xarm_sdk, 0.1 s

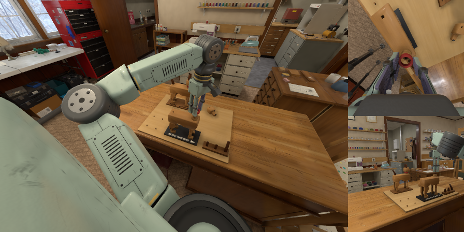R 612 181 230, -1 0 -100, 94 -33 -1, 34. Base. Head 34 45. Camera 224 45 581, 59 39 -71, 56 -83 0
arm.set_servo_cartesian([611.8, 181.0, 230.0, -179.7, 0.0, 70.5])
arm.set_gripper_position(238)
base.move(0.0, 0.0, 0.0)
head.move(33.8, 44.9)

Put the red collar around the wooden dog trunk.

arm.set_servo_cartesian([611.8, 181.0, 223.0, -180.1, 0.3, 70.5])
arm.set_gripper_position(0)
base.move(0.0, 0.2, 0.0)
